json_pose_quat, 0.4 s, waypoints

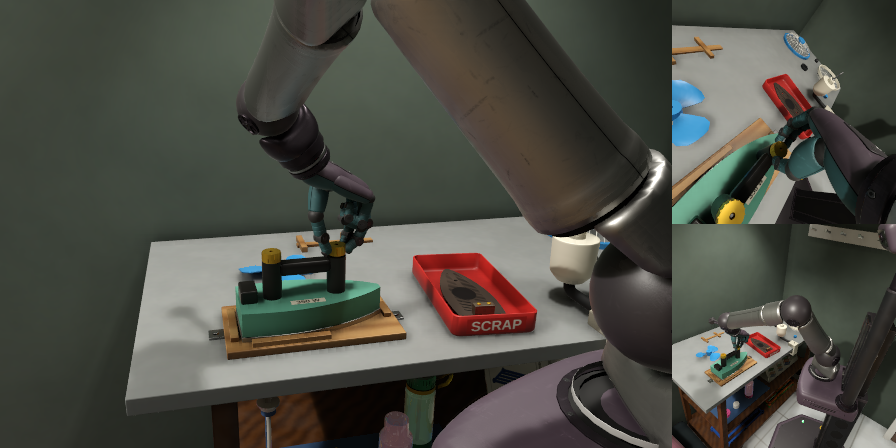R 521 3 129, 0 0 -100, -3 -100 0, 17, tips 15 28 124, 24 61 125, 7 60 125, -10 43 56, -22 42 51. Base. Camera -133 435 426, 79 -52 -32, -54 -84 1
{"arm": {"position": [0.521, 0.003, 0.129], "rotation": [0.002, -1.000, 0.014, -0.002], "gripper": 0.017, "thumb": [0.015, 0.028, 0.124], "index": [0.024, 0.061, 0.125], "middle": [0.007, 0.060, 0.125], "ring": [-0.010, 0.043, 0.056], "little": [-0.022, 0.042, 0.051]}, "base": [0.000, 0.000, 0.000]}

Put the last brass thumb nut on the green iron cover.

{"arm": {"position": [0.523, 0.004, 0.129], "rotation": [0.001, -0.862, 0.507, -0.002], "gripper": 0.002, "thumb": [0.018, 0.039, 0.122], "index": [0.023, 0.053, 0.123], "middle": [0.007, 0.059, 0.125], "ring": [-0.010, 0.042, 0.056]}}
